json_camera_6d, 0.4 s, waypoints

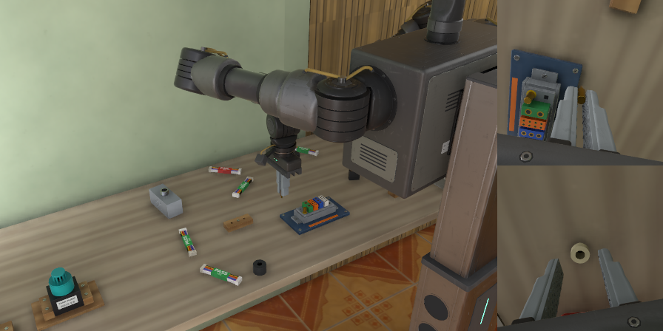R 385 -83 1714, 3 86 51, -50 -43 75, 38. L 97 69 1384, 3 86 50, -50 -42 76, 8. Base. Camera 858, -3 -86 -51
{"right": {"position": [0.385, -0.083, 1.714], "rotation": [-0.868, 0.273, -0.415, -0.496, -0.430, 0.754], "gripper": 0.038}, "left": {"position": [0.097, 0.069, 1.384], "rotation": [-0.867, 0.273, -0.418, -0.498, -0.425, 0.756], "gripper": 0.008}, "base": [0.000, 0.000, 0.000]}

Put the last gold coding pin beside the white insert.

{"right": {"position": [0.385, -0.083, 1.714], "rotation": [-0.868, 0.273, -0.415, -0.496, -0.430, 0.754], "gripper": 0.038}, "left": {"position": [0.204, 0.054, 1.404], "rotation": [-0.867, 0.273, -0.417, -0.497, -0.424, 0.757], "gripper": 0.000}, "base": [0.000, 0.000, 0.000]}
